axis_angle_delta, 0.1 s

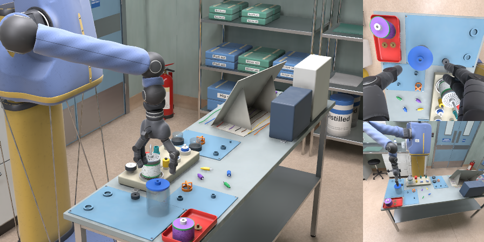R 782 -353 141, 2 1 -100, -100 1 -2, 102, tips 0 -64 177, 15 60 178, -15 61 178. Base. Camera 1766 -1876 1052, -46 80 -38, 87 50 0

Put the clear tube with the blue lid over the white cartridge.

position: 1.3 -1.4 -3.0; rotation: -0.05 0.96 0.26 0.7; gripper: 10.1; thumb: 0.0 0.2 0.0; index: 0.0 0.0 0.0; middle: 0.0 -0.1 0.0
base: 0.0 0.0 0.0
